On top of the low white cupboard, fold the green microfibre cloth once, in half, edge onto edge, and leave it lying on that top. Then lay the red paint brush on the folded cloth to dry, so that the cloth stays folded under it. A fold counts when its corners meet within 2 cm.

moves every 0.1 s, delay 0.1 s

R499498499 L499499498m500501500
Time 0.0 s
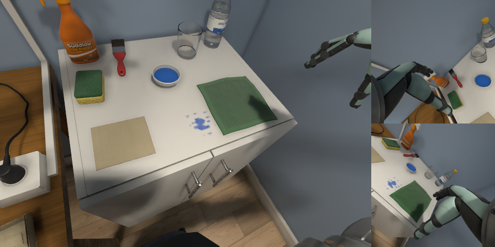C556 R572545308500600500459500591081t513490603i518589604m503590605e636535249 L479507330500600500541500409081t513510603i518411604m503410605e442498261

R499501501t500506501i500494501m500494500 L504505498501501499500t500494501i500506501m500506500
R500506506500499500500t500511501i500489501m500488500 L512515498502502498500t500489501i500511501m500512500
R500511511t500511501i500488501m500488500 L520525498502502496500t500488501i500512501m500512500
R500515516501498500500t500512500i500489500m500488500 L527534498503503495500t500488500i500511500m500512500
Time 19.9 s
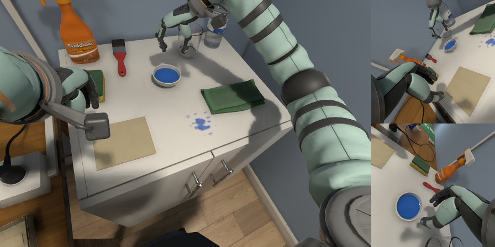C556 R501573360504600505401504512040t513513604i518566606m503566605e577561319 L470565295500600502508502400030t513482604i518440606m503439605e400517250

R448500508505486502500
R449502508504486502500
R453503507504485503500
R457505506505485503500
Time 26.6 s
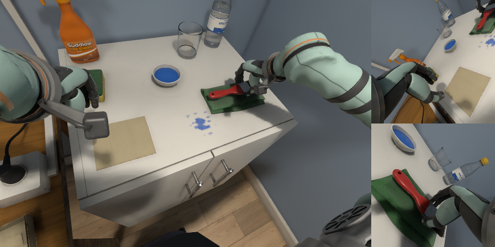C556 R558589345512599507462498593035t512515604i518562605m503562605e625559283 L470564295500600502508502400030t513482604i518440606m503439605e400517250

R499503498
Rt503522495i500486497m501491498
hold
hold
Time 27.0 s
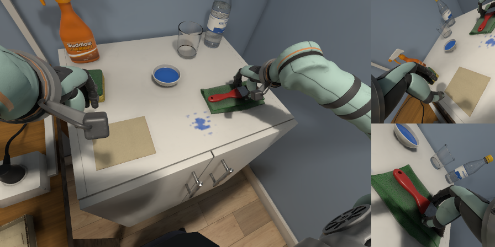C556 R558592345512599507462498593035t512515604i518562605m503562605e625561282 L470564295500600502508502400030t513482604i518440606m503439605e400517250

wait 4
Rt501520496i499488498m500492498
R500497499t501510499i499496499m500499499
Rt500498500i500505500m500506500
Rt500494500i500508500m500508500
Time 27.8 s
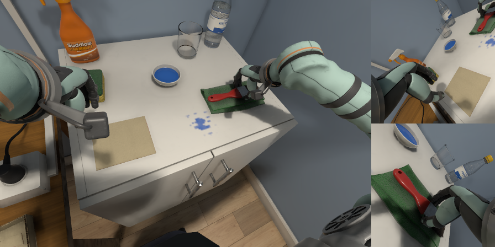C556 R558592345512599507462498593037t513514605i518563605m504563605e625561282 L470564295500600502508502400030t513482604i518440606m503439605e400517250

Rt500493500i500508500m500508500
Ri500505500m500504500
Rt500498500i500501500
hold
hold
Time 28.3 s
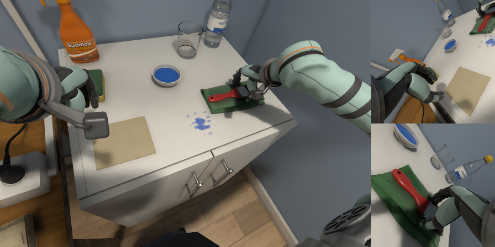C556 R558592345512599507462498593051t512508605i518571605m504571605e625561282 L470564295500600502508502400030t513482604i518440606m503439605e400517250

hold
R499496499
R499493499
R500487499
R501479498
R504469497e501485502
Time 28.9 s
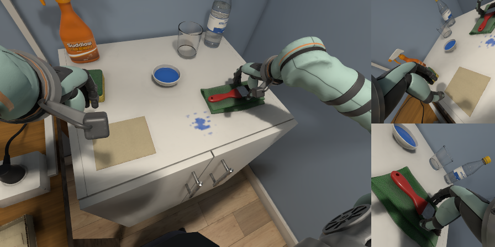C556 R558589345512599507462498592051t512508605i518571605m504571605e625559283 L470564295500600502508502400030t513482604i518440606m503439605e400517250

R509461496e501483500
R515458494e503486496
R522460491e505496492
R527465489e505502490
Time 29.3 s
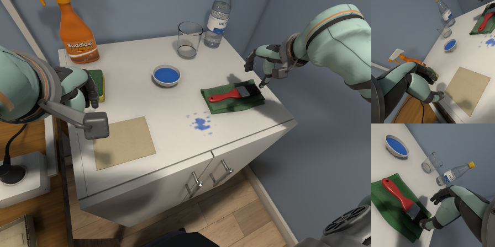C556 R562574344512599507462498593051t512508605i518571605m504571605e626553282 L470564295500600502508502400030t513482604i518440606m503439605e400517250

R529469489e505505490
R527474490
R520482492
R512488495
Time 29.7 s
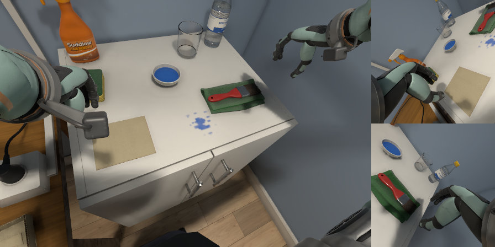C557 R574560340512599508462497592051t512508605i518571605m504571605e628555277 L470564295500600502508502400030t513482604i518440606m503439605e400517250

R505494497
hold
hold
hold
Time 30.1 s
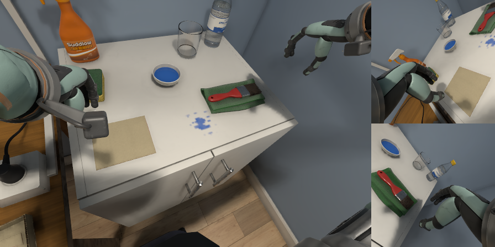C557 R577558339512599507462498592051t512508605i518571605m504571605e629555276 L470564295500600502508502400030t513482604i518440606m503439605e400517250

hold
hold
hold
hold
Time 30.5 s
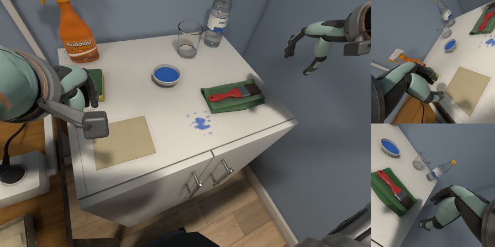C557 R577558339512599507462498593051t512508605i518571605m504571605e629555276 L470564295500600502508502400030t513482604i518440606m503439605e400517250

hold
hold
hold
hold
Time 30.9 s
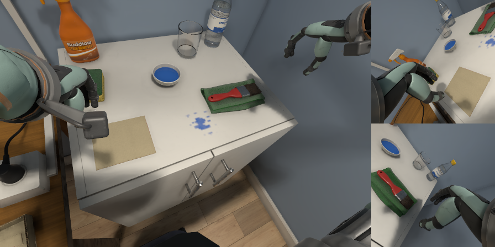C557 R577558339512599507462498593051t512508605i518571605m504571605e629555276 L470564295500600502508502400030t513482604i518440606m503439605e400517250

done
